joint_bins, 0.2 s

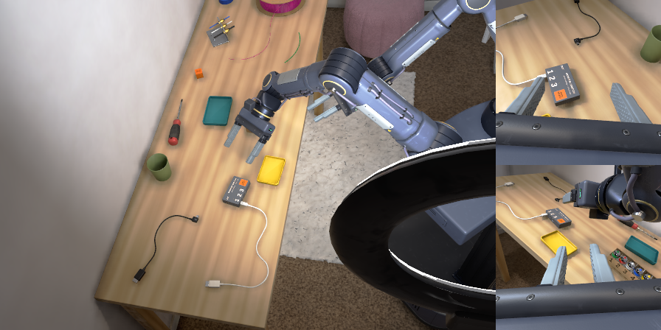R joints -48 59 4 95 139 26 -7, 369 338 163, 21 92 -33, 94 -9 34, 30. L joints 20 37 -7 89 98 -68 123, 423 578 118, -19 81 -56, 98 19 -5, 87. Torso joints 442. Camera -424 898 1374, 52 -21 -83, -54 -83 -13

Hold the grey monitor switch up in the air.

119 138 126 113 134 122 126 69 129 140 128 111 146 112 137 202 128
